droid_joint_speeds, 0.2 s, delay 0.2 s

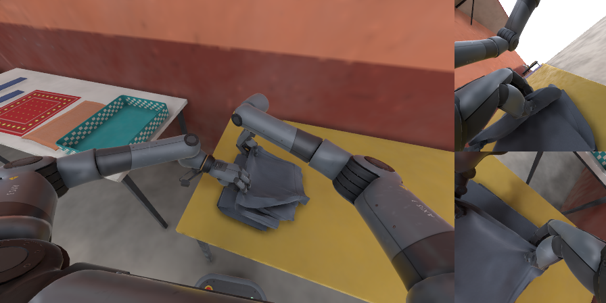R joints 64 21 -61 71 66 -88 -22, 597 -29 287, -11 -56 -82, 17 80 -57, 3, tips 17 40 122, 25 59 124, 6 60 124, -13 55 122. L joints 42 60 -61 109 139 -44 -84, 420 7 292, -10 -55 -83, 15 82 -56, 3, tips 17 -40 122, 25 -59 124, 6 -60 125, -13 -56 122. Torso joints 687. Base. Head 9 49. Camera 128 12 828, 65 10 -75, 15 -99 0

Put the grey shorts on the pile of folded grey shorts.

[0.07, -0.23, -0.07, -0.33, -0.03, 0.08, -0.05, 1.00, 0.000, 0.000, 0.000, 0.000, 0.000, 0.000, 0.000, 0.000, 0.000, 0.000, 0.000, 0.000, -0.10, 0.00, 0.06, -0.13, 0.03, -0.14, -0.14, 1.00, 0.000, 0.000, 0.000, 0.000, 0.000, 0.000, 0.000, 0.000, 0.000, 0.000, 0.000, 0.000, 0.000, 0.000, 0.000, 0.00, 0.00, 0.00]
